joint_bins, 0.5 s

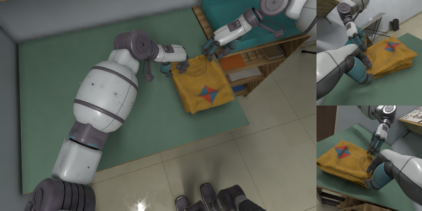R joints 63 51 -72 95 100 -50 -54, 623 -158 95, 0 10 -100, 16 98 9, 25, tips 21 35 153, 30 81 155, 6 80 155. L joints 45 33 -47 95 81 -64 -49, 613 26 88, 0 -16 -99, -10 98 -16, 25, tips 22 -35 154, 30 -80 155, 6 -80 155. Torso joints 554. Base. Camera 259 241 721, 35 -15 -93, -34 -94 2

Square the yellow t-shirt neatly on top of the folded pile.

129 124 129 123 133 117 109 53 128 128 128 128 128 128 128 128 128 131 126 127 122 137 121 108 53 128 128 128 128 128 128 128 128 128 128 128 128 128
